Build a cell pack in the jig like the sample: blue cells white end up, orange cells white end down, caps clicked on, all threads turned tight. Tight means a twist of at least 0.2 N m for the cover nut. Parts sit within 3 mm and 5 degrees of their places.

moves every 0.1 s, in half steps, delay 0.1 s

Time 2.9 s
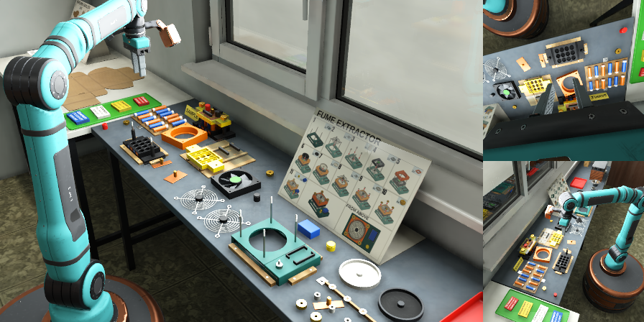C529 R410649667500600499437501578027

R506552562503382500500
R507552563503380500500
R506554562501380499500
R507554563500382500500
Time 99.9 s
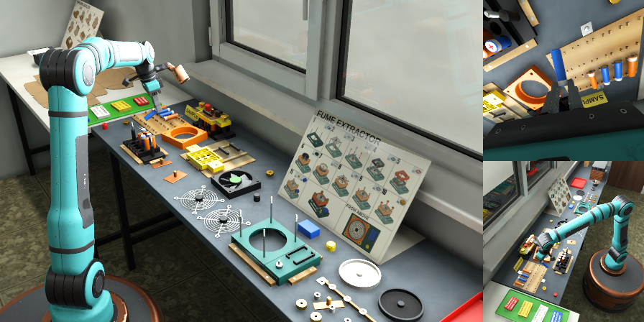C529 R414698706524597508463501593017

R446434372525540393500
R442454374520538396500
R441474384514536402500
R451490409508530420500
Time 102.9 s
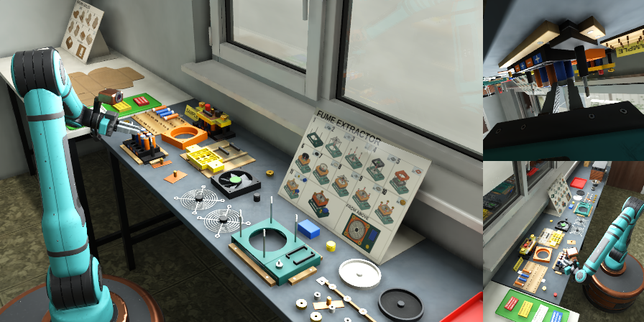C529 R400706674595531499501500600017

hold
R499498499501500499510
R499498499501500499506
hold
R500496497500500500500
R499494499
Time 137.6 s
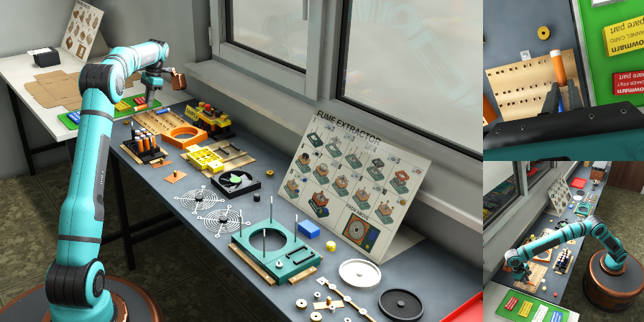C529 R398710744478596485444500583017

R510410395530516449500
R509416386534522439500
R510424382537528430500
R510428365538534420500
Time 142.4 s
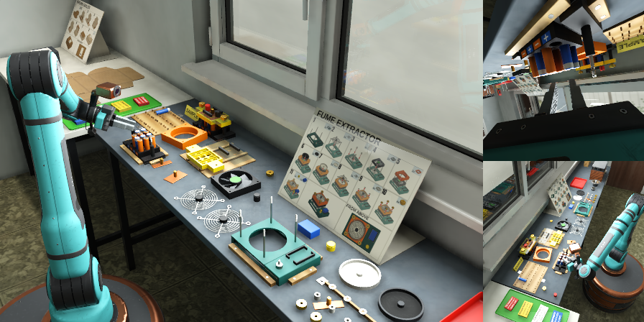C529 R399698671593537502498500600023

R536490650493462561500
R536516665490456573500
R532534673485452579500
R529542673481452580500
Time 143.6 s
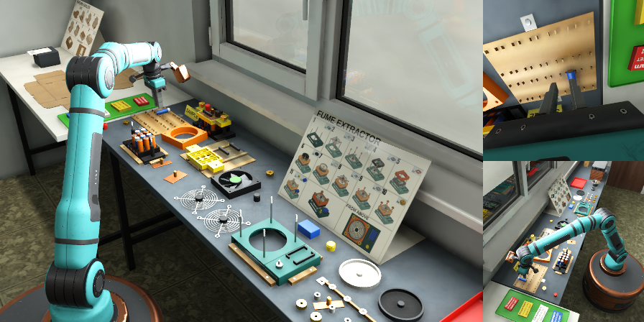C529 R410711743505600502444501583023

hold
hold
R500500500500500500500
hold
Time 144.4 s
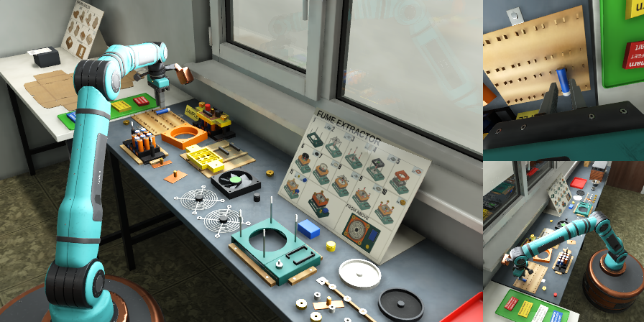C529 R411714747500600500443500582023

R498536496
R498528496
R499520499
hold
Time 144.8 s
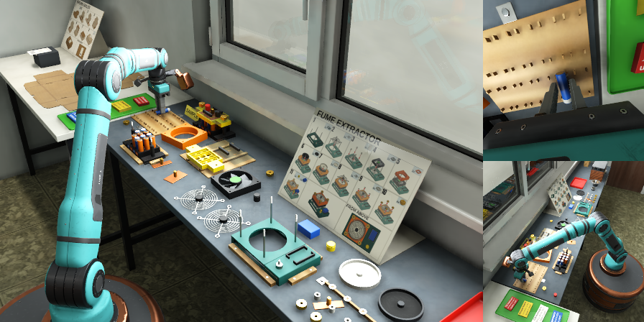C529 R410720747500600500444500583023

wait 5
R500496497
hold
hold
R500496497500500500477
hold
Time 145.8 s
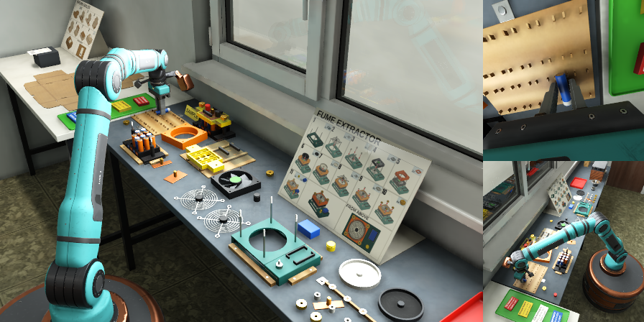C529 R410721747500600500444500583020

hold
hold
R500492497
R500486497
R497470494
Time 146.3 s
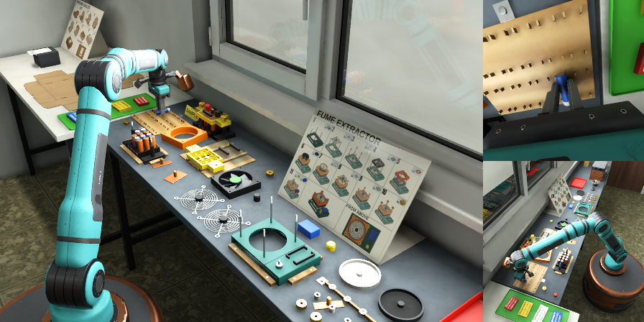C529 R411721747500600500444500583017

R492450488
R478438474
R456440457
R433462446
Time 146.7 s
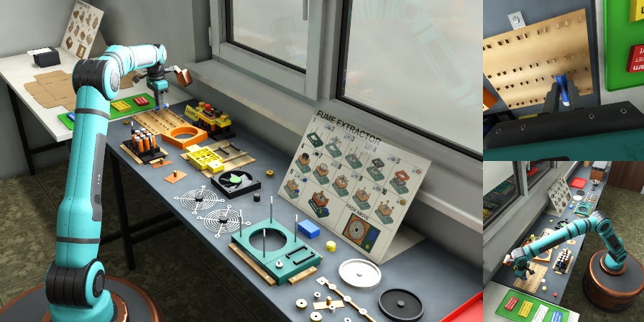C529 R409714745500600500444500583017

R417496446500498500500
R423528457
R442548471
R464548486
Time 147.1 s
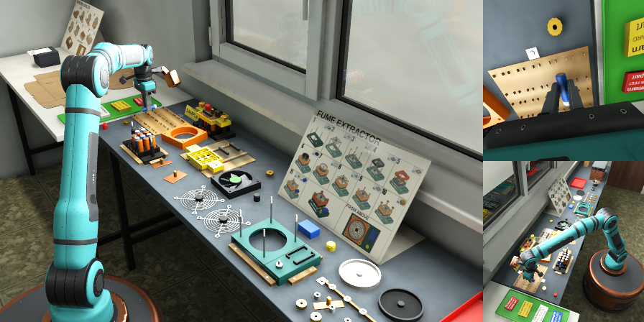C529 R397714737500600500443500582017

R483540492
R493526496
hold
hold
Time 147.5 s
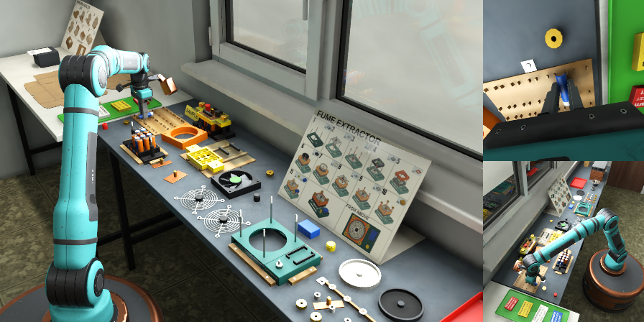C529 R394721736500600500443500582017

hold
hold
R499498499500500500510
R499498499500500500506
hold
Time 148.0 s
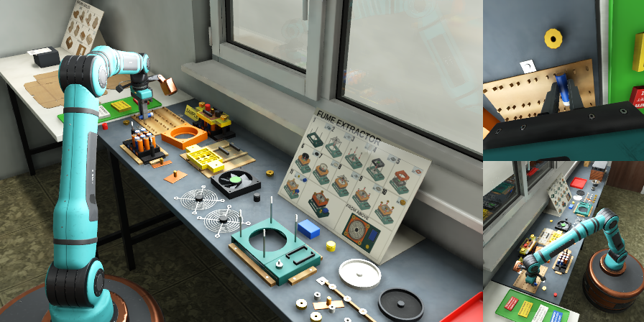C529 R394721736500600500443500582026

hold
R500492497
R501482499499500501500
R510480504495500509500
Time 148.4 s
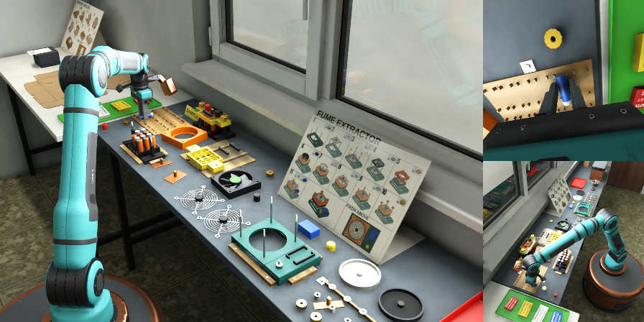C529 R394721736500600500443500582023

R525484514487500520500
R536492522479500532500
R545498528473500541500
R539504525478500536500
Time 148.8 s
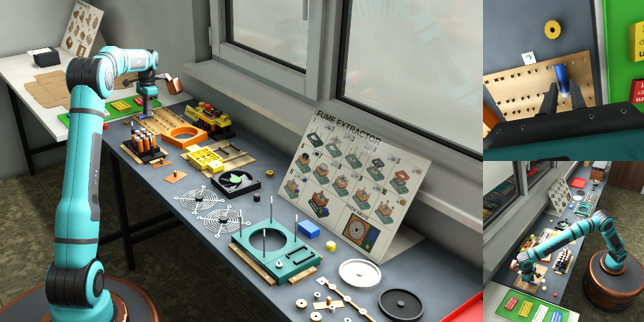C529 R398719739488599492443500582023

R526508516486500525500
R512508505492500512500
R503504500
R499500499499500501500
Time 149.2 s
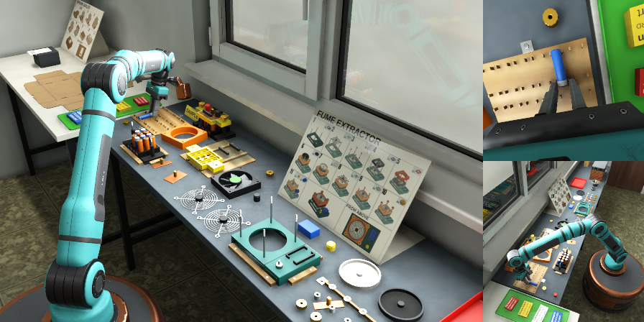C529 R402720741475595483443500582023

hold
R499500499
hold
R499500499500500500477
hold
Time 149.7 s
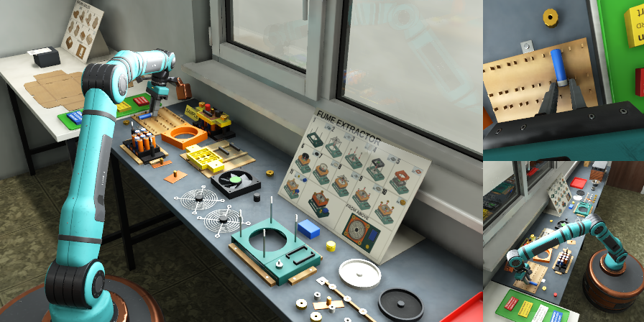C529 R402720741474595482443500582023

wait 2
R500498497
R500492497
R500482497
R498468496
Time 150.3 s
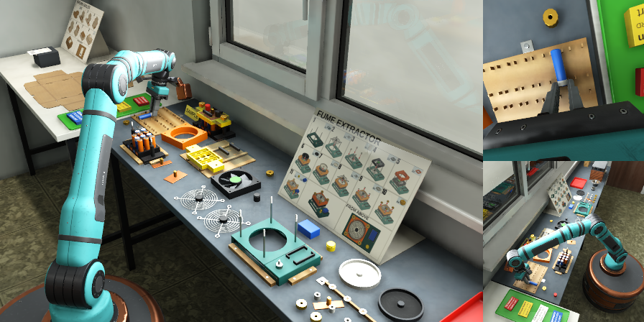C529 R402720742474595482443500582017

R498456490501500499500
R498442479507504490500
R497430462512508481500
R497416441521514465500
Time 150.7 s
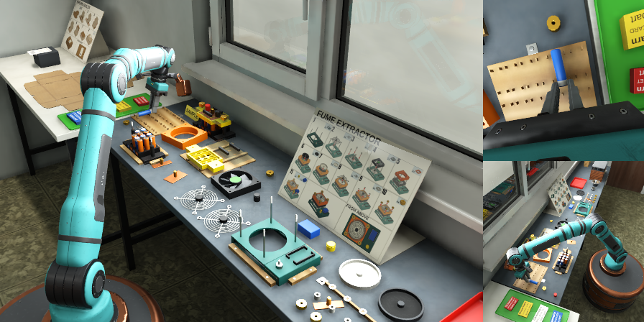C529 R402715741476595483444500583017

R498408422529520451500
R499404407535526435500
R498404395538530423500
R495406384537532415500
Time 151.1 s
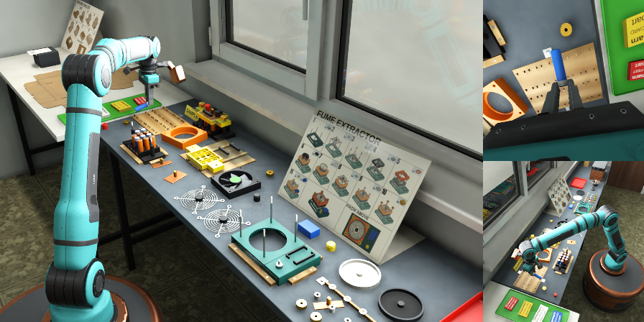C529 R402702730498600498453501588017

R491408370534534406500
R488414356531536401500
R483422344528536395500
R479440340522536396500
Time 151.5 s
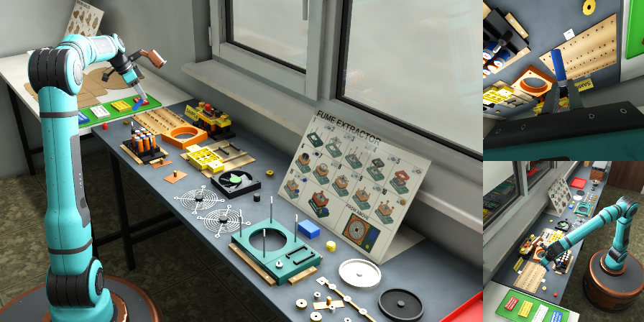C529 R401686706554583513474501597017

R473464340517536402500
R471492351510534415500
R469518371506528435500
R473534402501520457500
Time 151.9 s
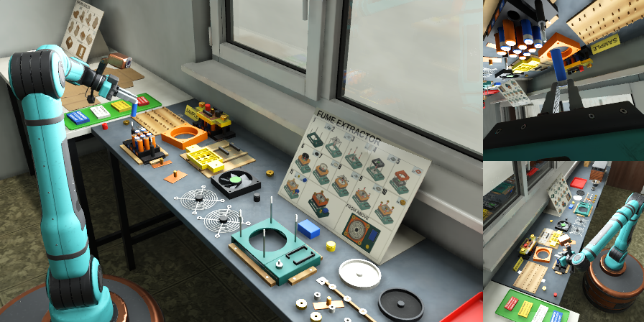C529 R398681684587548508491500600017

R480538433499512477500
R487530461
R493518480
hold
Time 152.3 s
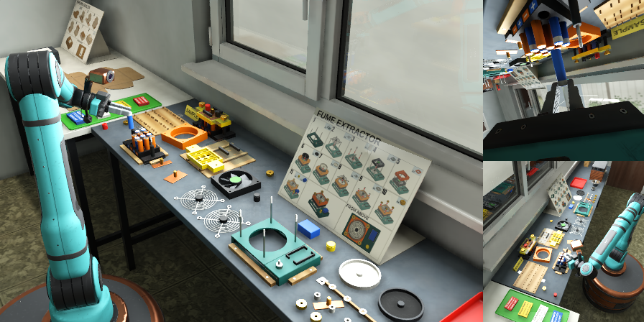C529 R395686671595531501499500600017

hold
hold
hold
R497506497501502499500
R497518497501502501500
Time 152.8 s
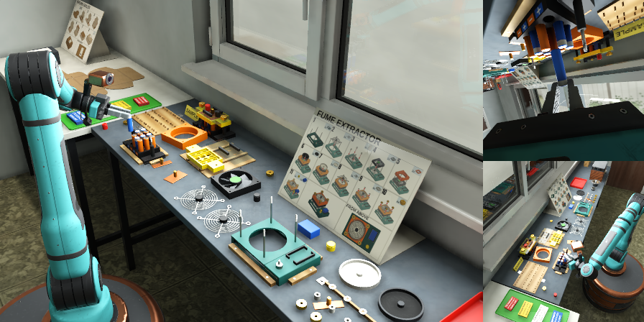C529 R395688670595531500500500600017

R497534497
R500546497
R500550497
R500550497
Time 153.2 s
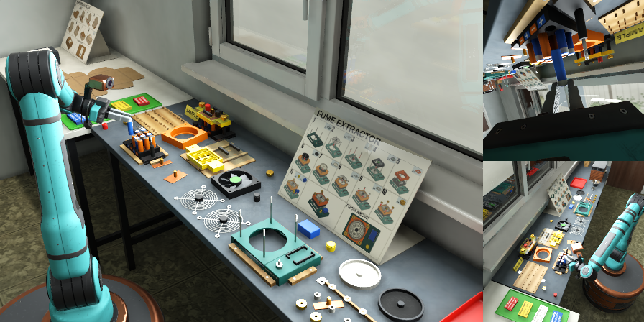C529 R395692670595532499501500600017

R499544499
R499536499
R497530497
R498528496
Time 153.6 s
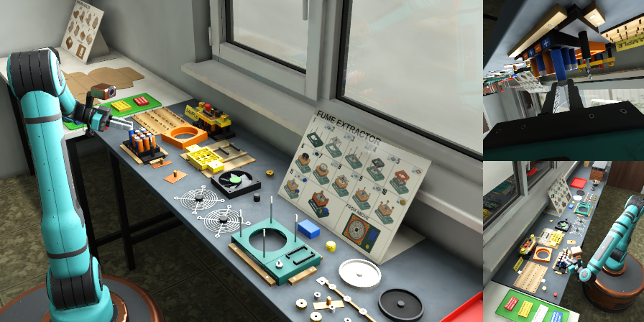C529 R395700670595532499501500600017

R498524496
R499520499
R499512499
hold
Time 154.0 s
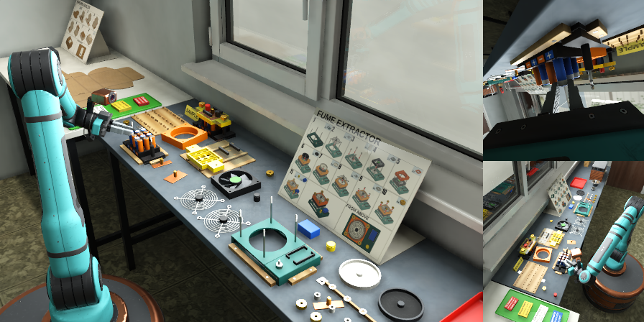C529 R395705670595531499501500600017

hold
hold
R499496499501500499540
R499496499501500499540
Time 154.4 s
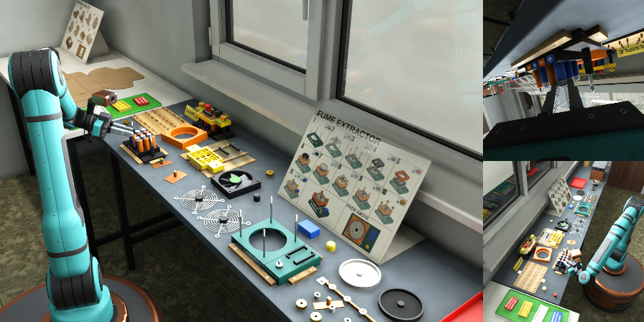C529 R395706670595532499501500600017

R499496499500500500540
R500498497500500500520
hold
hold
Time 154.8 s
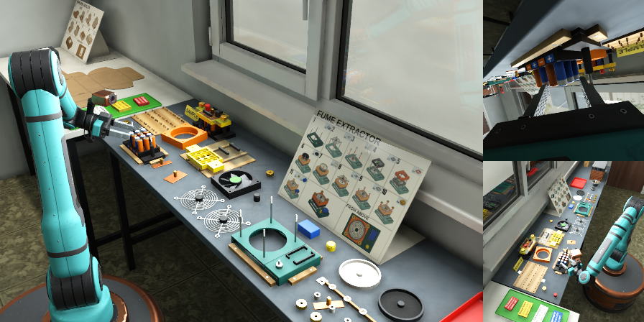C529 R395706670595531499501500600060

R500496497
R498488496
R504476493499502501500
R522460482500510508500
R551448468502520518500
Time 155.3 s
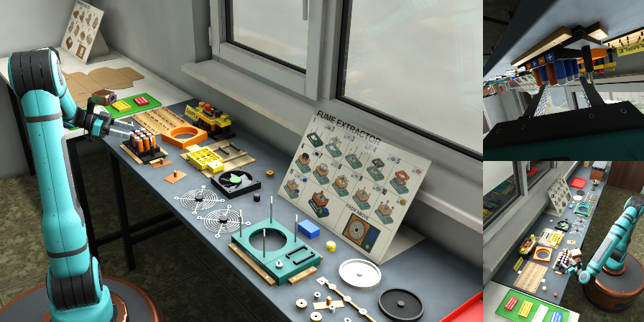C529 R395705670595531499501500600060

R588446451506534538500
R619454438511544556500
R630470435517550567500
R626486436522550571500
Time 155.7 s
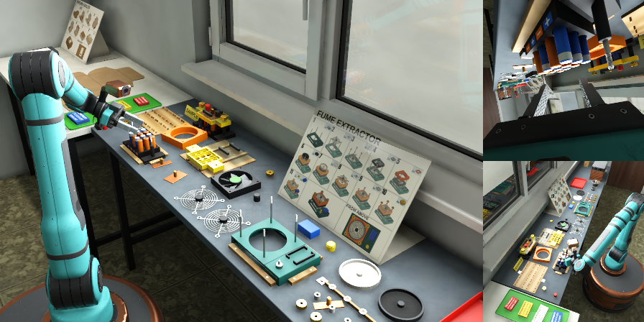C529 R407697664587548485517500599060

R618500442526550570500
R612508448531548567500
R610514451534546561500
R608516456538546556500
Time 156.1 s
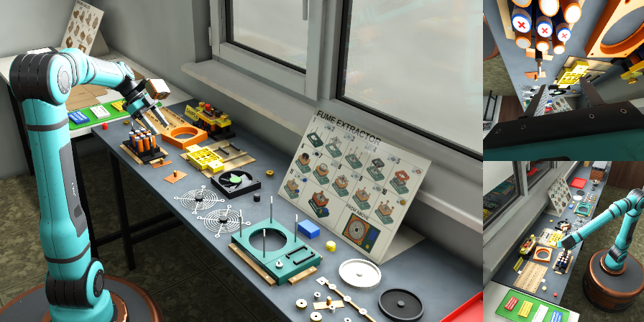C529 R428697654554580473544500590060

R610522457541546553500
R611524458543546550500
R612530461544546543500
R609532461541546535500
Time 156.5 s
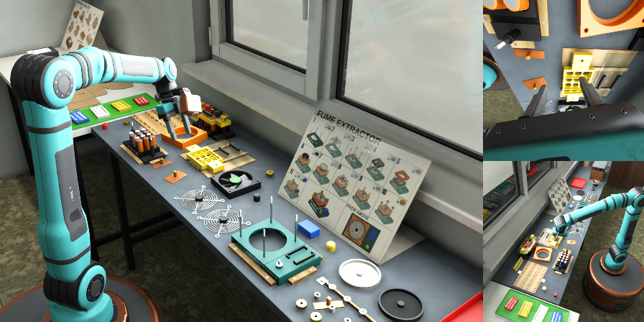C529 R446701648519597483566500575060

R588532469529536524500
R561526477516526512500
R532516489
R512506492503506500500
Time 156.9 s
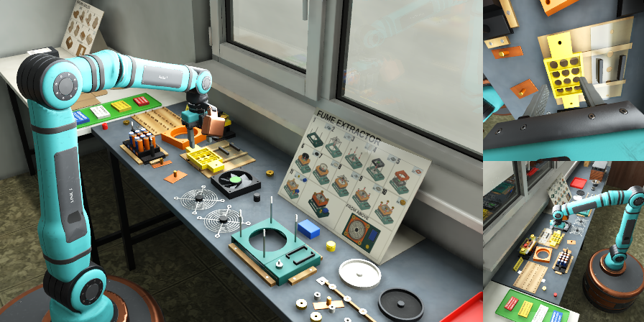C529 R461706643500600499581500559060

hold
hold
hold
hold
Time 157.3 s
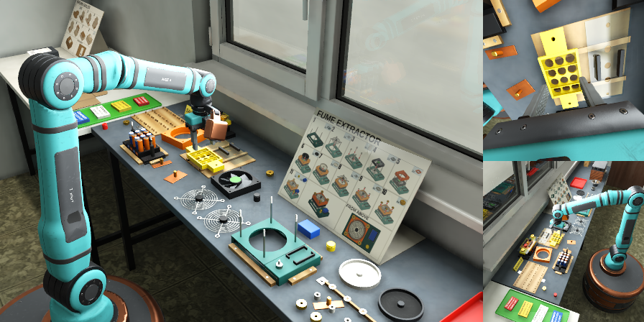C529 R463707642500600500582500557060

hold
R499504499500500500537
R499510499
R499516499
R496520499
R496524499
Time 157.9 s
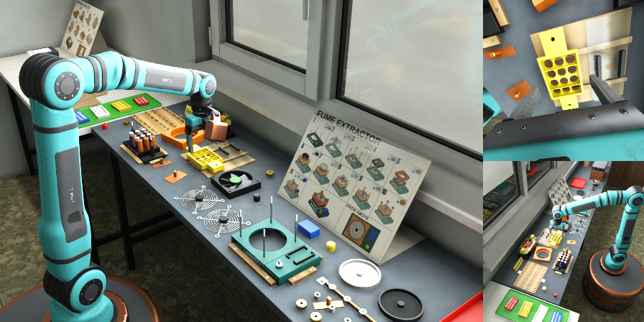C529 R463709642500600500582500557097

R497526497
R499528499
R499528499
R499530499
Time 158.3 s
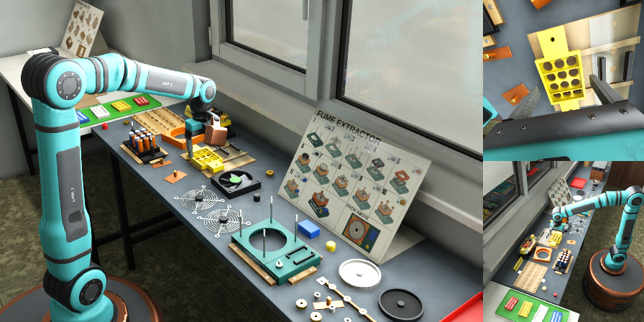C529 R462713642500600500582500557097

R500528497
R500524497
R500516497
R499508499
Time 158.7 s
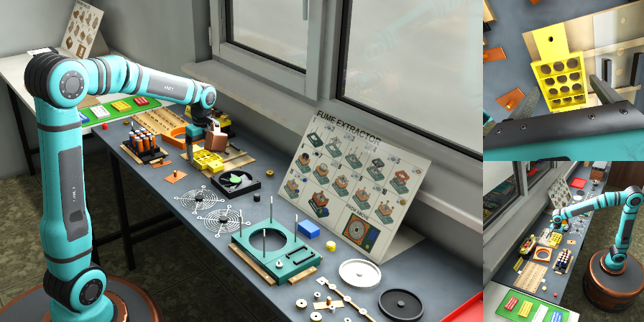C529 R462718642500600500582500557097

hold
hold
hold
R499498499500500500460
R499498499500500500460
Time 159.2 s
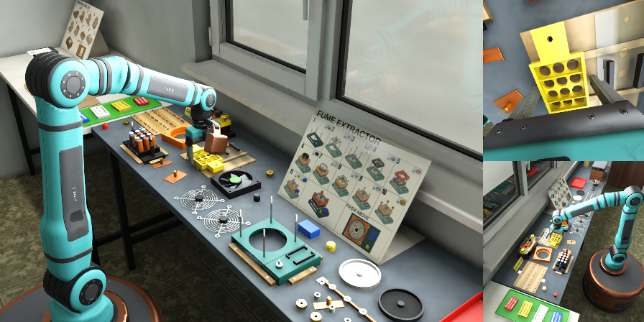C529 R462720642500600500582500557097

R500496497500500500460
R500496497500500500490
R500496497500500500490
R499492499500500500490
R497484500
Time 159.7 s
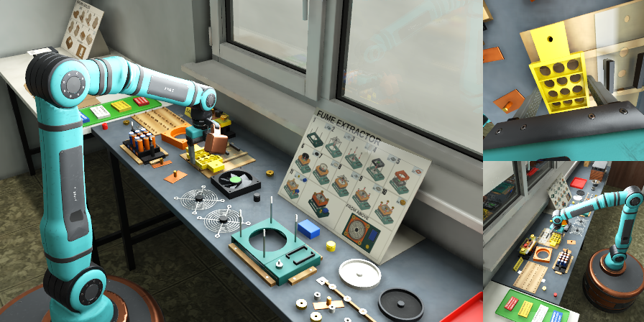C529 R463720642500600500582500557084

R489468503
R476450511
R453432522
R426420533
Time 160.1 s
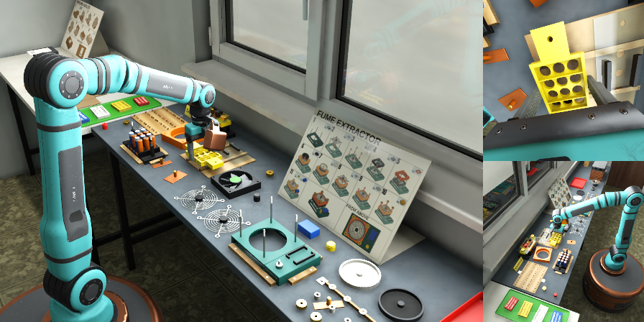C529 R461716643500600500582500557084

R396418546
R376422555
R360436561
R351448562
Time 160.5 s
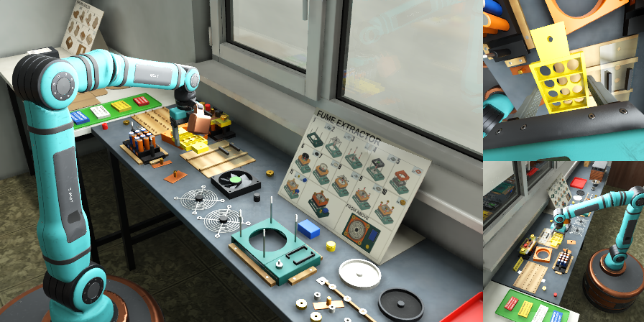C529 R444702651501600500582500557084

R346460562
R345474559
R358488552
R377498542
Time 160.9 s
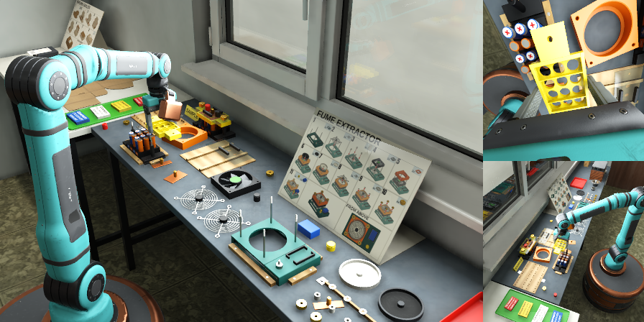C529 R423697660501600500582500557084

R411506529
R443508518
R471506508
R487502502
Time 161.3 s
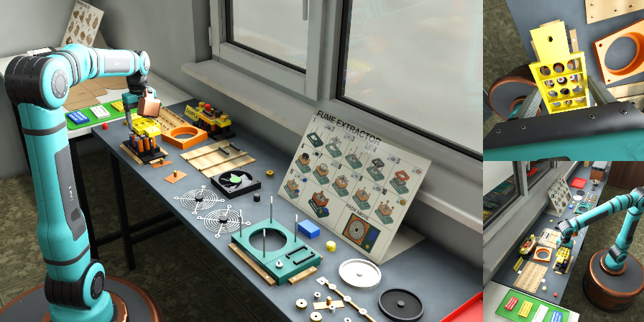C529 R406697666500600500582500557084

hold
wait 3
R499498499
R499502499
R499506499
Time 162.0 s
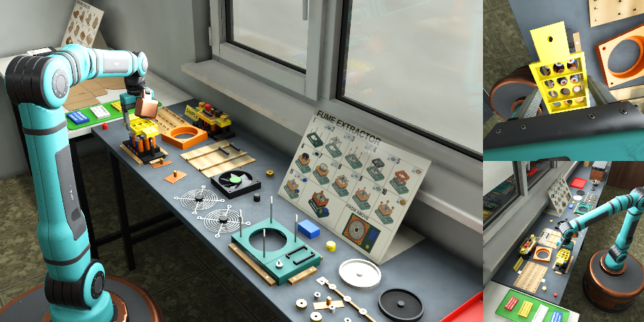C529 R405698666500600500582500557084

R499510499
R499512499
R497512497
R497512497
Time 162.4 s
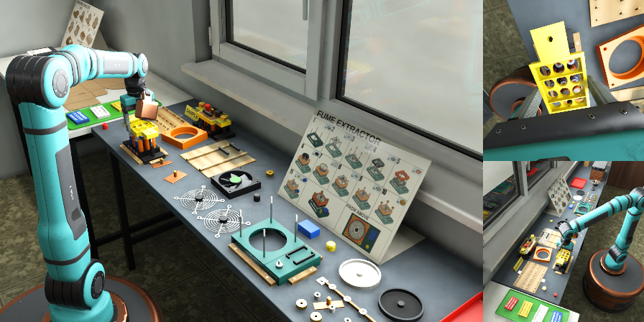C529 R405699666500600500582500557084

R498510496
R500512497
R500512497
R499512499
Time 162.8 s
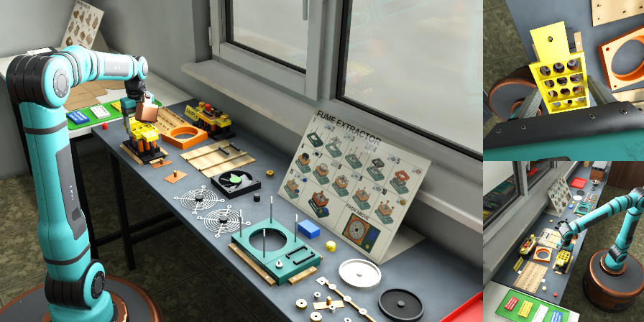C529 R404702666500600500582500557084

R499510499
R499510499
R499512499
R500512497
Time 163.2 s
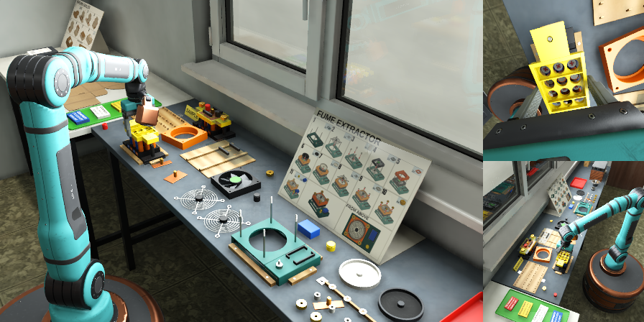C529 R404704666500600500582500557084

R500512497
R500512497
R499512499
R499510499
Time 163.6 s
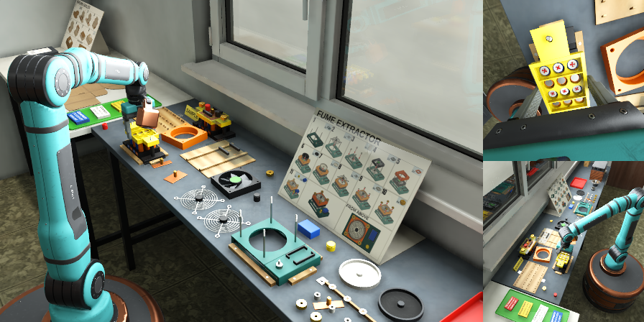C529 R404707666500600500582500557084

R499506499
hold
hold
R500500497500500500510
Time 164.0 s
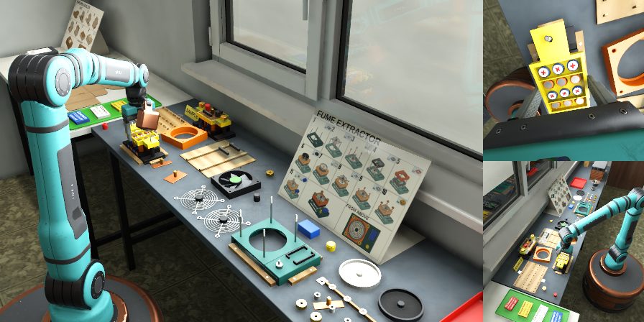C529 R404708666500600500582500557084

R500500497500500500506
hold
hold
hold
R500488497
